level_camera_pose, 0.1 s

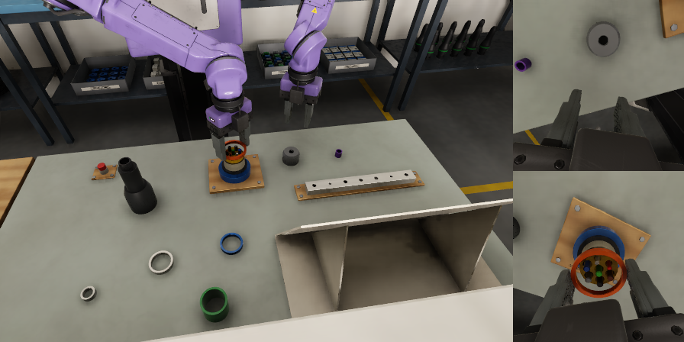R -66 503 562, 0 100 0, -72 0 -69, 65. L 105 509 677, 0 100 0, -93 0 36, 42. Base. Camera 601, -1 72 69, 100 2 0
R484626390500600500428500431065 L526627419500600500407500536042 B500500500

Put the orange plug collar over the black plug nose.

R483626390500600500428500431055
